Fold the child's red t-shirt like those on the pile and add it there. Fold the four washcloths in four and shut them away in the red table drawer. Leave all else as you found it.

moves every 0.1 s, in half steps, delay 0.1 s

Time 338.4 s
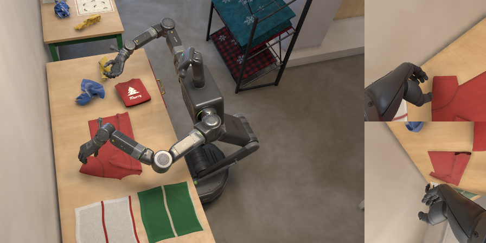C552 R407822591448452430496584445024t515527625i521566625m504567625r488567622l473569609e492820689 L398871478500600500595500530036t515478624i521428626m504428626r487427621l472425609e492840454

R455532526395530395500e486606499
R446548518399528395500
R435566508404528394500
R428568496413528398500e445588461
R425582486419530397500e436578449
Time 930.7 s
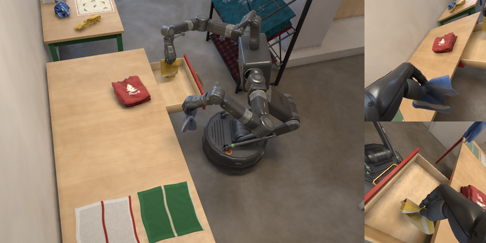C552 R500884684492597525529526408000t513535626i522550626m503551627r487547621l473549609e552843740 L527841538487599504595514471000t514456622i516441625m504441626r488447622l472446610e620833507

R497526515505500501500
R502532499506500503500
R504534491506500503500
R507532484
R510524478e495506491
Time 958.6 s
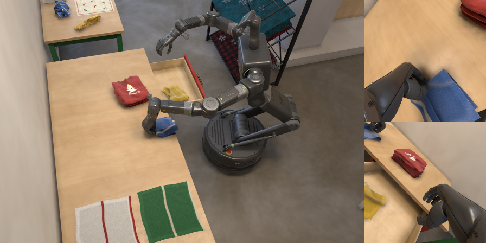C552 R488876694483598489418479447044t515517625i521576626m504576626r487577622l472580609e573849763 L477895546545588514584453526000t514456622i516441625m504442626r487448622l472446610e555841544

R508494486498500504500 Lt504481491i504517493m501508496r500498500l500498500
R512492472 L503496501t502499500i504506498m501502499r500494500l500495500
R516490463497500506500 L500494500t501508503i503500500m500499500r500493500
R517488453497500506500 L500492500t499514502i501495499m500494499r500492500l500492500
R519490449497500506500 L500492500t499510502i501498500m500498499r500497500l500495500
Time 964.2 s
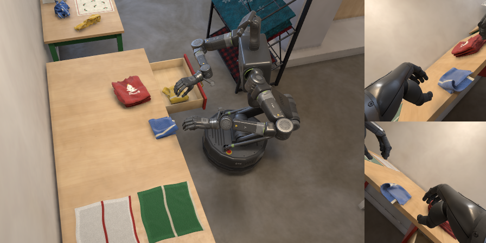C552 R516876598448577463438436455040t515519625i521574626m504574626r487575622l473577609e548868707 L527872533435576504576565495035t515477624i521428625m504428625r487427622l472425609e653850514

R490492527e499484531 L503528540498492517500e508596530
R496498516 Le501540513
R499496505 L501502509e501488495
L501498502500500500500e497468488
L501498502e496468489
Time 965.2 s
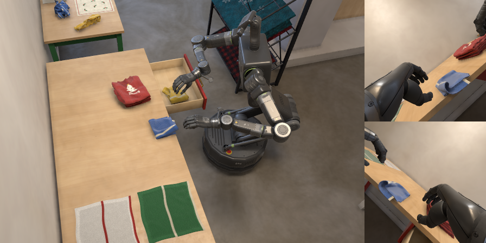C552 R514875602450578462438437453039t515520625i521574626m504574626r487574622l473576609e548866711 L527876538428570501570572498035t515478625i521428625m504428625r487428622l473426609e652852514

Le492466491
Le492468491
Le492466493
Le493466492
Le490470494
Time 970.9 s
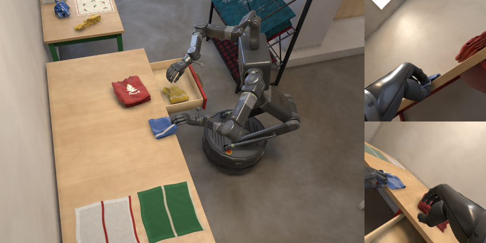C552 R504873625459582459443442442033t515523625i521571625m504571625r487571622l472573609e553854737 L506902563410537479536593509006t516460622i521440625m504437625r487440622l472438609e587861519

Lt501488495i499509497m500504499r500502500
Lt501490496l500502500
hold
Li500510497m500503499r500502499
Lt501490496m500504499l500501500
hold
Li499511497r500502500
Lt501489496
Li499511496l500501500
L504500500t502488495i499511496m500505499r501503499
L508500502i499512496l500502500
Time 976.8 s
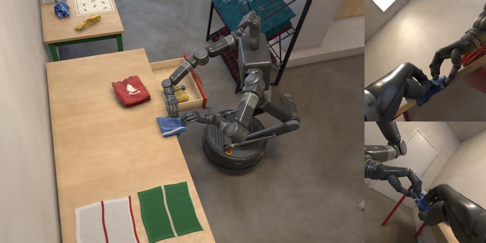C552 R510899573515567427514426435024t515527624i521567626m504566625r487567621l472569609e551860671 L521898565410537479536593509000t515454622i520441626m504442624r488446622l472444609e593859516

R506498490
hold
R503496501
hold
hold
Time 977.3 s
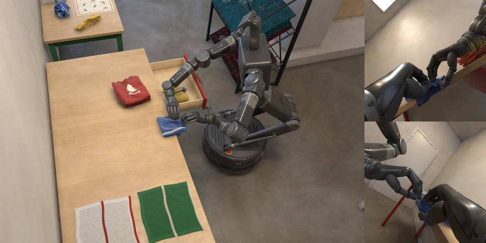C552 R511899571515567427514426434024t515527624i521567626m504566625r487567621l472569609e553861667 L521898565410537479536593509000t515454622i520441626m504442624r488446622l472444609e593859516

R504498502t500502500i500497500m500498500r500497500l500497500
R503498501t500505499i500497499r500493500l500493500
R503500501t500503500i500498500m500498500r500498500l500497500
Rt500503499i500498499r500495500l500495500
Rt501510497i500495499m500497499
Rt499500500i501500500m500499500r500498500l500499500
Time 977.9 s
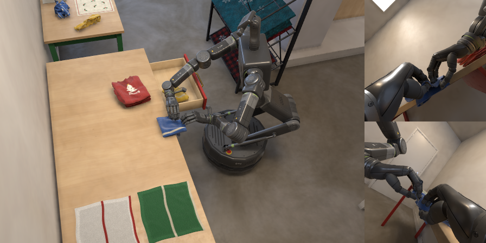C552 R511900570515567427514426434017t515532624i521563625m504564625r487562622l472563610e554861666 L521898565410537479536593509000t515454622i520441626m504442624r488446622l472444609e593859516

R504498502t500503499i500499500m500498499r500498500l501498500
Rt499496502i500501501m500499500r500499500l501500500
Rt500499500i500501500m500499500r500498500l500498500
Rt501507498i500496499m500498499
R504498502t500501500i500497500m500498500r500501500l500500499
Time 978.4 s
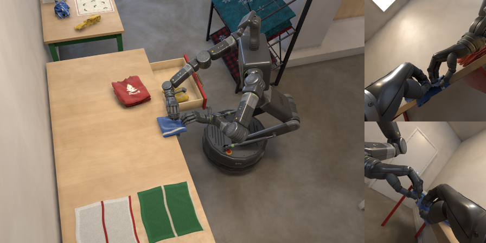C552 R511900570515567427514426434013t515533624i521562625m504562625r487559622l473561610e554861665 L521898565410537479536593509000t515454622i520441626m504442624r488446622l472444609e593859516

Rt500505499i500497500m500499500r500499500l500499500
Rt501510497i500495498m500498499r500498500l500499500
Rt500498501i500501500m500501500r500499500l500499500
Rt500502500i500498500m500499500r500497500l500497500
Rt499492503i500503502m500500501r500502500l500502500
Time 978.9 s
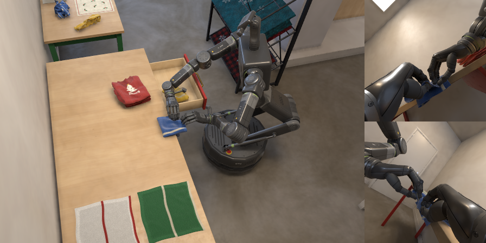C552 R511900570515567427514426434003t516540622i521558624m504560624r487558622l472560609e554862665 L521898565410537479536593509000t515454622i520441626m504442624r488446622l472444609e593859516

Rt500500501i500501500m500500501r500498500l500499500
Rt500495502i500501501m500500501r500502499l500503500
Rt500499500m500501500r500498500l500498500
Rt500505498i500497499m500499499r500496500l500497500
Rt500502500i500498500m500498500r500498500l500497500
Rt500503500i500495500m500496500r500494500l501494500
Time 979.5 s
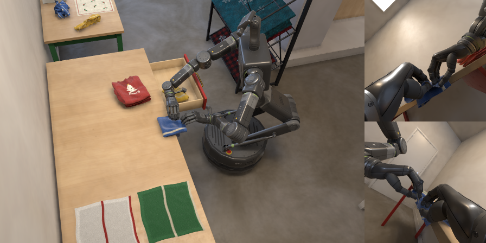C552 R511900570515567427514426434003t515540623i521557625m504559625r487556622l472557609e554862665 L521898565410537479536593509000t515454622i520441626m504442624r488446622l472444609e593859516

R504498502t500501501r500494500l500494500
Rt500503501i500495500m500495500l500494500
Ri500495499m500496500r500494499l500495500
Rt500505500i500495499m500496500
Rt500506500i500495499m500495500
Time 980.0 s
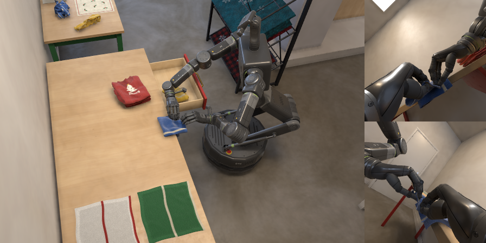C552 R511900570515567427514426435000t515541625i521552625m504553625r487550622l473550610e554862665 L521898565410537479536593509000t515454622i520441626m504442624r488446622l472444609e593859516

Rt500506499i500495499m500495500
Rm500495500
Rt501510497i499493498m500497499
Rt502519494i498489496m500495498
Rt503527489i498485494m501494496
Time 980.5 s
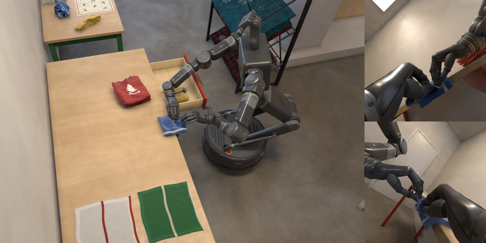C552 R511900570515567427514426435000t515542626i522551626m504549626r487549622l473549610e554862665 L521898565410537479536593509000t515454622i520441626m504442624r488446622l472444609e593859516

Rt503527489m501493496
Ri497486494
Ri494490495
Ri494491496
Ri495490495
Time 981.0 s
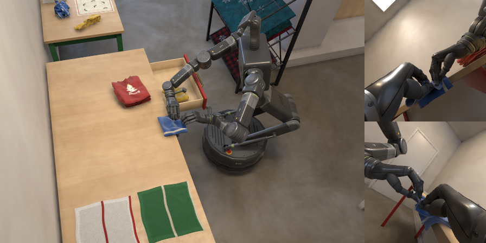C552 R511900570515567427514426435000t513549624i521548625m504550626r487549622l473549610e554862665 L521898565410537479536593509000t515454622i520441626m504442624r488446622l472444609e593859516

Ri498487494
hold
hold
Ri497489495
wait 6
R501496506502504499500e487504526 L503496501499500498500
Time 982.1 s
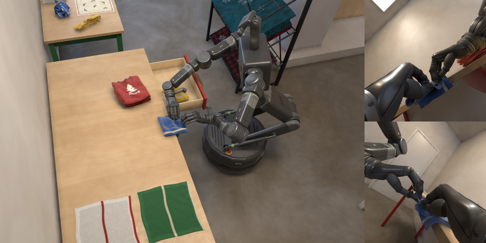C552 R511900570515567427514426435000t514550623i523547625m504551626r487549622l473549610e554862665 L521898565410537479536593509000t515454622i520441626m504442624r488446622l472444609e593859516

R502490511502506499500e475500556 L505494497500504496500
R501482518504510500500e466496577 L506490494500506493500
R505476520504512500500e467488579 L508488490500508493500
R508470521504512500500e475486572 L509486488500510493500
R508470521504512500500e481488562 L509488488500510493500
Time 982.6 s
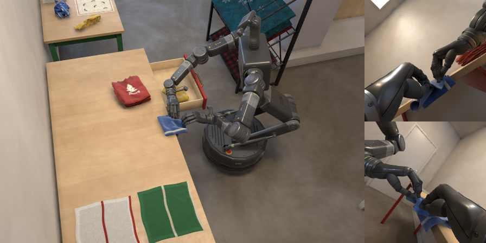C552 R511898572511569428510427432000t514550623i523547625m504551626r487548622l472549610e549861678 L522897564411541482540591508000t515454622i520441626m504442624r488446622l472444609e596856514

R507470519505512501500e485488553 L510488489502510492500
R507472519505512501500e487486549 L510488489502510492500
R505472520505512501500 L509488488502510492500
R506472522504510500500t501493501i498503501m500500499r500503500l500504500 L510488489502508492500
R505472520503510501500 L510488489500508493500
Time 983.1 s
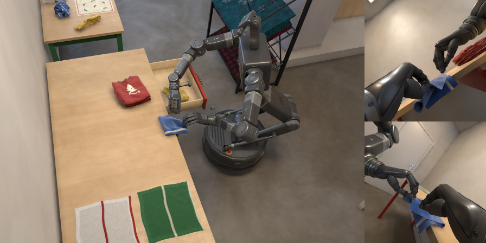C552 R512891577503572431503431428000t514550623i523548625m504551626r487548622l472549610e544856695 L524895561413548491548588505000t515454622i520441626m504442624r488446622l472444609e607848509

R507474519503512501500t500493501i499503501m499500500 L508488490500510493500
R507478517504510500500t501495500m499500500 L507490492500508493500
R505482513504506500500t501497500i501501501 L506492494501506495500
Rt501497500
R502496503500502500500t501499500
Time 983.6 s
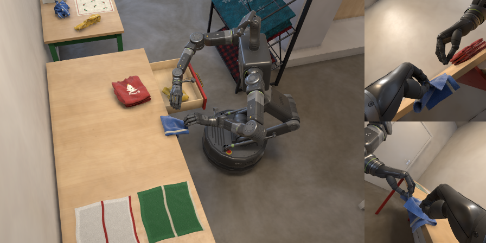C552 R513886581498574433497433426000t512546623i522549625m503551626r487550622l472553610e543851700 L526894559415553496553585503000t515454622i520441626m504442624r488446622l472444609e613843508

R502498503t501500500i501501501m500499500
Rt501500500
L503496501
Rt500497500i500502501m500500499
Ri501503501m500501500
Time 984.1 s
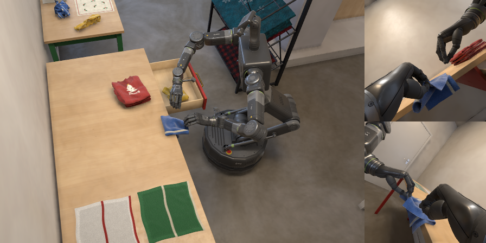C552 R513886581497574433496433426000t512546622i523548625m503551626r487550622l472553610e543850701 L526894559415553496553585503000t515454622i520441626m504442624r488446622l472444609e614843508

Rt500499500m500501500
Ri500501500m500500501
Rt500501500m500499500
Ri500499500
Ri500499500
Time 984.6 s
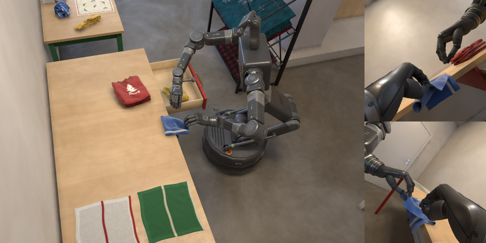C552 R513886581497574433496433426000t513545622i523551626m502552626r487550622l472553610e543850701 L526893559415553496553585503000t515454622i520441626m504442624r488446622l472444609e614843508

hold
Rm501499499
Rt499501500
hold
hold
R502492508498502501500t499499500m500499500r500501500l500501500 L499490498501500502500
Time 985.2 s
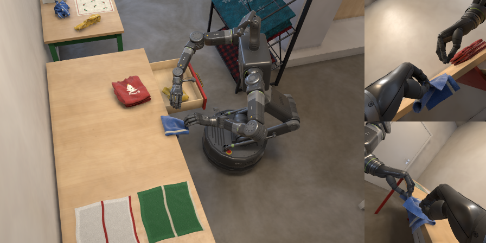C552 R513886581497574433496433426000t513545622i524551626m503552626r487550622l472553610e543850701 L526893559415553496553585503000t515454622i520441626m504442624r488446622l472444609e614843508

R503482517497506502500t499497500i500501500m500500499r500502500 L495480491504502502500
R501472530494510501500t499491501i499506500m500506500r500507500l500505500 L491466484508504507500
R502462538492514502500t499495501i500505501m500502500r500502500l500502500 L488456479512504509500
R502460543491516501500t500492501i500509501m500506500r500506500l500505499 L485450479513504511500
R505458541491518501500t501498501m500501500r500501500l500501500 L486446480513504511500
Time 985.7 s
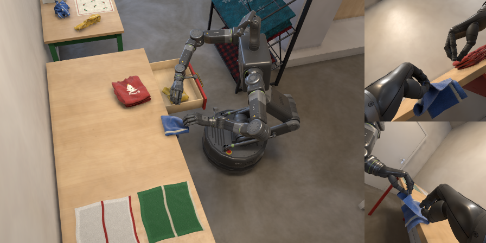C552 R513880587491572431492430429000t511539623i522551626m503555626r487555622l473556610e543850708 L523887555413549502549587507000t515454622i520441626m504442624r488446622l472444609e618841507

R505460536489518502500t501494500i500506499m501506499r500506500l500506500 L488446484513504511500
R508460530489518502500t501500501i499504500m501500500r501500500l500501500 L492446486513504511500
R509460523492516502500t501495500i499508499m501505500r500505500l500506500 L494446490513504511500
R510458517492516502500t502499500i499504499m500501500r500501500l500502500 L496446493513506511500
R512458512490512503500t501494500i500507499m500506500r500507500l500507500 L499446498513506511500
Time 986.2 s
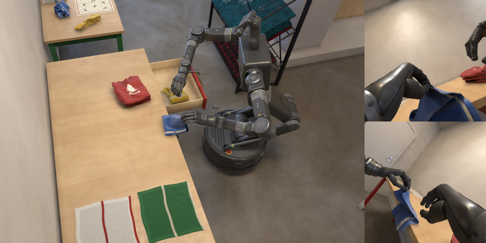C552 R514870594479565427482424437013t513533624i521560626m504561626r487561622l473563609e546852720 L520873552409540511541590516000t515454621i520441626m504442624r488446622l472444609e625836507

R512460509486510504500t501499500i500501500m500501500r500501500l500501500 L502446499512504509500
R513460506486506504500t501495500i500506500m500505500r500506500l500505500 L501444502513504511500
R515462505487506505500t501499500i500502500m500501500r500501500l500501500 L501444502513504511500
R515460505487504505500t501495500i500505500m500505500r500505500l500505500 L500444504513504511500
R515462505487506505500t500498500i500501500m500501500r500501500l500502500 L501444506512504509500
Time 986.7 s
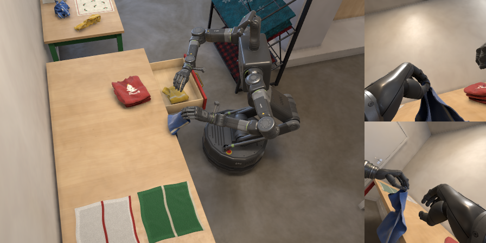C552 R516861595472557423481418446021t515529624i521565625m504565625r487565622l473567609e548857723 L520861552407531518535591524000t515454621i520441626m504442624r488446622l472444609e629835507

R513460506487506505500t500495500i500504500m500504500r500504500l500504500 L500442507512504512500
R513462506487506505500t500499500i500501500m500501500r500502500l500501500 L501444509513506511500e512504500
R510466506489504504500t500497500i500503500m500503500r500504500l500503500 L501452509511504510500
R509474504492502502500m500502500r500502500 L501462509508502507500
R506484503 L501476506505502504500
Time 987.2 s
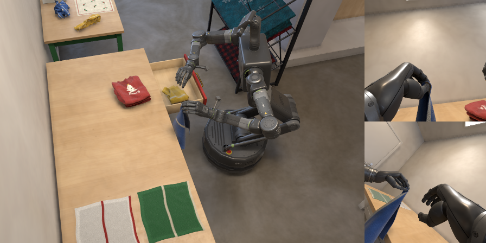C552 R518852596467548419482412455029t515525624i521569625m504569626r487570622l473572609e550863723 L520848553405522524529590532000t515454621i520441626m504442624r488446622l472444609e631835507

hold
R503496501498502501500 L501496502
hold
hold
R502498503
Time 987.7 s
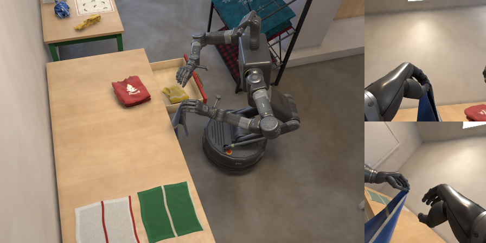C552 R519851596466547419482412457031t515524624i521570625m504570626r487571622l473573609e550865722 L519846554405520525528590533000t515454621i520441626m504442624r488446622l472444609e631835507

hold
hold
hold
hold
hold
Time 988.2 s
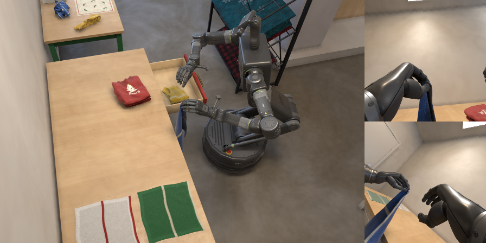C552 R519851596466547419482412457031t515524624i521570625m504570626r487571622l473573609e550865723 L519846554405520525528590533000t515454621i520441626m504442624r488446622l472444609e631835507

hold
hold
hold
hold
hold
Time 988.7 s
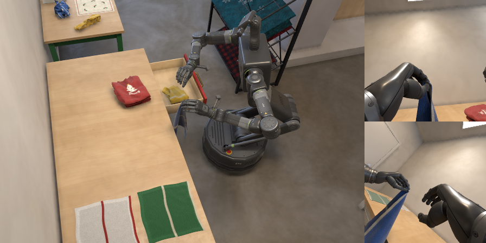C552 R519851596466547419482412457031t515524624i521570625m504570626r487571622l473573609e550865723 L519846554405520525528590533000t515454621i520441626m504442624r488446622l472444609e631835507

hold
hold
hold
hold
hold
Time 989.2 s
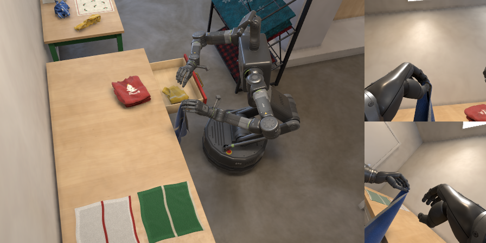C552 R519851596466547419482412457031t515524624i521570625m504570626r487571622l473573609e550865723 L519846554405520525528590533000t515454621i520441626m504442624r488446622l472444609e631835507

hold
hold
hold
hold
hold
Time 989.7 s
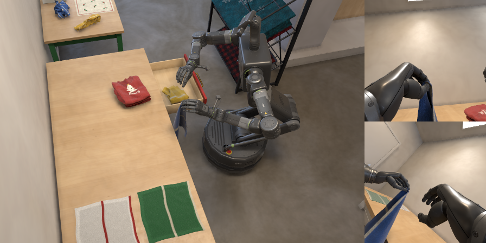C552 R519851596466547419482412457031t515524624i521570625m504570626r487571622l473573609e550865723 L519846554405520525528590533000t515454621i520441626m504442624r488446622l472444609e631835507

hold
hold
hold
hold
hold
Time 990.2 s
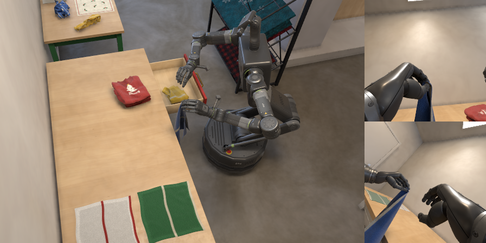C552 R519851596466547419482412457031t515524624i521570625m504570626r487571622l473573609e550865723 L519846554405520525528590533000t515454621i520441626m504442624r488446622l472444609e631835507

hold
hold
hold
hold
hold
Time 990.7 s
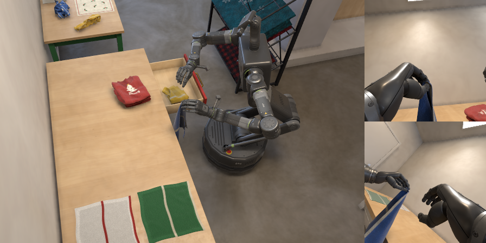C552 R519851596466547419482412457031t515524624i521570625m504570626r487571622l473573609e550865723 L519846554405520525528590533000t515454621i520441626m504442624r488446622l472444609e631835507

hold
hold
hold
hold
hold
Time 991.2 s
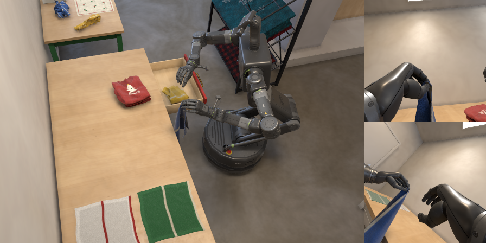C552 R519851596466547419482412457031t515524624i521570625m504570626r487571622l473573609e550865723 L519846554405520525528590533000t515454621i520441626m504442624r488446622l472444609e631835507

hold
hold
hold
hold
hold
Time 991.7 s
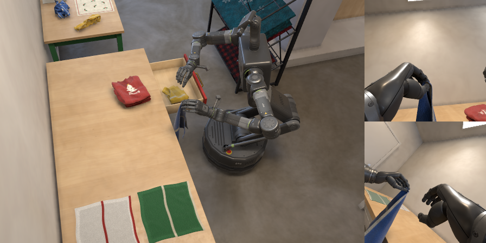C552 R519851596466547419482412457031t515524624i521570625m504570626r487571622l473573609e550865723 L519846554405520525528590533000t515454621i520441626m504442624r488446622l472444609e631835507

hold
hold
hold
hold
hold
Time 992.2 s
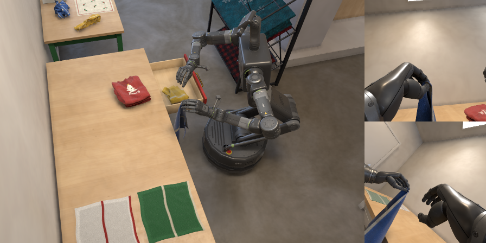C552 R519851596466547419482412457031t515524624i521570625m504570626r487571622l473573609e550865723 L519846554405520525528590533000t515454621i520441626m504442624r488446622l472444609e631835507

hold
hold
hold
hold
hold
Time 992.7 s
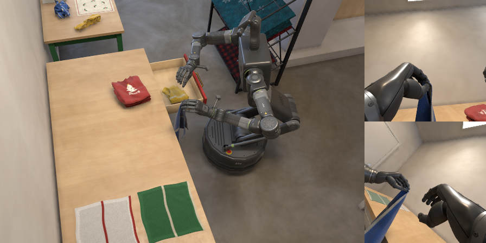C552 R519851596466547419482412457031t515524624i521570625m504570626r487571622l473573609e550865723 L519846554405520525528590533000t515454621i520441626m504442624r488446622l472444609e631835507

hold
hold
hold
hold
hold
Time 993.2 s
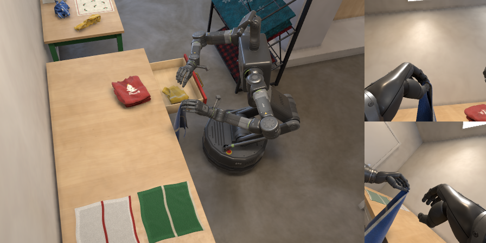C552 R519851596466547419482412457031t515524624i521570625m504570626r487571622l473573609e550865723 L519846554405520525528590533000t515454621i520441626m504442624r488446622l472444609e631835507

hold
hold
hold
hold
hold
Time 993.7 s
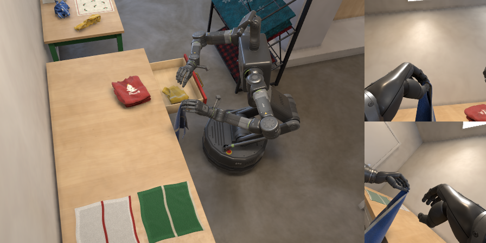C552 R519851596466547419482412457031t515524624i521570625m504570626r487571622l473573609e550865723 L519846554405520525528590533000t515454621i520441626m504442624r488446622l472444609e631835507

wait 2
R498498513496502498500 L498486508496500498500
R495496526493506492500 L492474514493498495500
R488496544488510488500 L484458523488498491500
R486492555485512486500 L480450530485498490500
R484496560481514483500e533544529 L478444534482498489500
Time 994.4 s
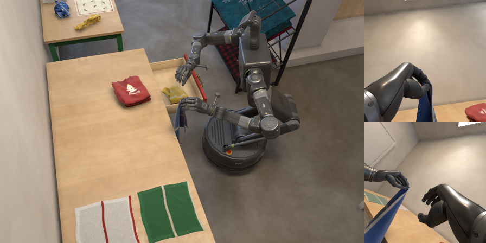C552 R517851601465545418477411461031t515524624i521570625m504570626r487571622l473573609e552868725 L518843556406524523531590530000t515454621i520441626m504442624r488446622l472444609e631835507

R486494559481514483500 L476444535482498489500
R485494557481516483500 L476444535482498489500
R486492555482516485500 L478444534484498488500
R486492552481514483500 L479446535484496488500
R488492551481514483500 L480446537482496489500
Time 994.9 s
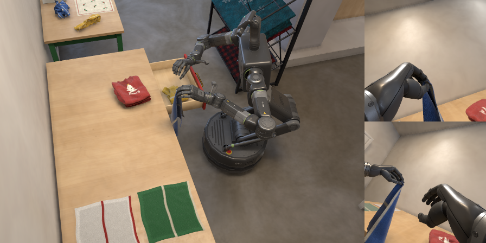C552 R513849614460538416460411479031t515524624i521570625m504570626r487571622l473573609e561878732 L511830563408536517539590517000t515454621i520441626m504442624r488446622l472444609e624835507

R487492549483514482500 L480448537482498489500
R487492549484516484500 L480448537482498489500
R490490545482516485500 L483448538482498489500
R490490543482514485500 L485450541482496489500
R492490537482514485500e519518501 L485450541484496488500
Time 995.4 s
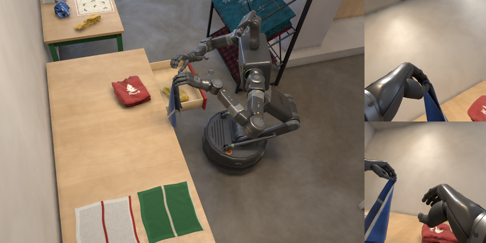C552 R509848626455531416446416498031t515524624i521570625m504570626r487571622l473573609e568886735 L506818572412547510547588505000t515454622i520441626m504442624r488446622l472444609e609835508

R492490537484514484500e514514501 L487450545485496490500
R493490536485514486500e513514499 L488450544492494493500e427468526
R493488536485512486500 L491452544497490499500e429466530
R494488534486512487500 L488452544499488503500
R497488534486510487500 L490454545499488503500
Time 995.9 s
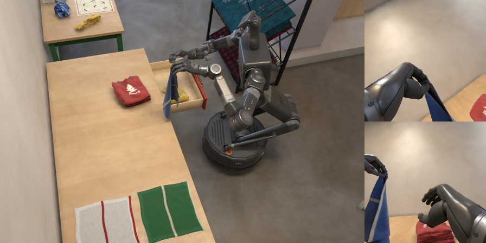C552 R507845635449526418437424516031t515524624i521570625m504570626r487571622l473573609e573890735 L503807581415553501553585500000t515454622i520441626m504442624r488446622l472444609e590828514

R498488532488510488500 L490454545498486501500
R499486533488512488500 L491454547498486501500l500501500
R499486533486512487500 L489454548501488502500
R500486532486512487500 L488454547501488502500
R501486530486510487500 L488454547499488503500
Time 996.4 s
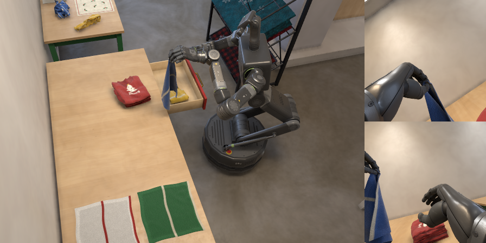C552 R505842644443522421431435531031t515524624i521570625m504570626r487571622l473573609e575893734 L499795593415552491552585506000t515454622i520441626m504442624r488446622l472445609e570818528

R503484529487510489500 L489456548498488501500e456456560
R503486529487512489500 L489456548498488501500e462452562
R504484527488512488500 L489456548499488503500
R506486526487512486500 L487458549499488503500
R505482525486510487500e490498492 L487456549501488502500
